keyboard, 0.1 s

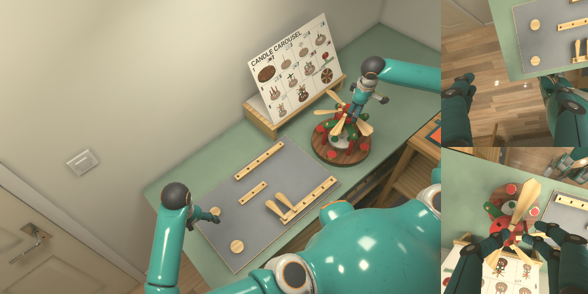R 360 1021 815, -1 99 10, -57 8 -82, 29, tips 0 -16 145, 12 41 146, -12 19 146. L -218 971 371, -1 100 0, 93 1 38, 126, tips 0 75 145, 12 -74 147, -12 -74 147. Base. Camera 1286, -12 82 56, 99 14 0

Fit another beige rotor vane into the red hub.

R> a5 r1 s6 e7
